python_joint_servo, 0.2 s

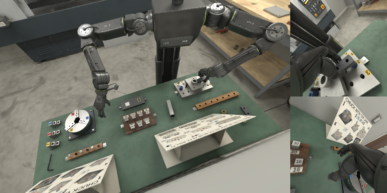R joints 6 89 -25 111 50 -49 59, 463 -461 151, 0 0 -100, 94 -34 0, 65, tips 13 0 104, 20 78 105, 5 78 105, -8 34 56, -18 33 50. L joints 77 60 -117 129 99 -71 -104, 227 205 73, 0 0 -100, 97 25 0, 23, tips 13 -20 104, 20 -55 105, 5 -56 105, -8 -36 47, -18 -35 43. Torso joints 833. Base. Camera 842 -196 815, -56 -4 -83, 6 99 -8
right.servo_j([0.106, 1.553, -0.432, 1.931, 0.867, -0.849, 1.023])
right.gripper.move(0.065)
right.move_thumb(0.013, 0.000, 0.104)
right.move_index(0.020, 0.078, 0.105)
right.move_middle(0.005, 0.078, 0.105)
right.move_ring(-0.008, 0.034, 0.056)
right.move_little(-0.018, 0.033, 0.050)
left.servo_j([1.348, 1.055, -2.034, 2.246, 1.729, -1.232, -1.821])
left.gripper.move(0.023)
left.move_thumb(0.013, -0.020, 0.104)
left.move_index(0.020, -0.055, 0.105)
left.move_middle(0.005, -0.056, 0.105)
left.move_ring(-0.008, -0.036, 0.047)
left.move_little(-0.018, -0.035, 0.043)
torso.move(0.833)
base.move(0.000, 0.000, 0.000)

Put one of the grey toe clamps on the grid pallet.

left.servo_j([1.335, 1.052, -2.038, 2.237, 1.714, -1.220, -1.827])
left.gripper.move(0.008)
left.move_thumb(0.015, -0.041, 0.098)
left.move_index(0.018, -0.044, 0.103)
left.move_middle(0.004, -0.047, 0.101)
left.move_little(-0.018, -0.034, 0.043)
